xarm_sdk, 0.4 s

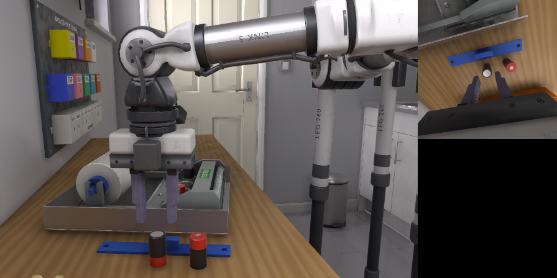R 714 114 81, -1 -1 -100, -85 53 0, 34. Base. Camera 861 565 278, -45 -87 -19, -89 46 -1
arm.set_servo_cartesian([714.4, 114.3, 81.4, -180.0, -0.7, -122.0])
arm.set_gripper_position(261)
base.move(0.0, 0.0, 0.0)

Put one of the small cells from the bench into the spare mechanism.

arm.set_servo_cartesian([714.5, 113.1, 66.0, -179.9, -0.6, -121.8])
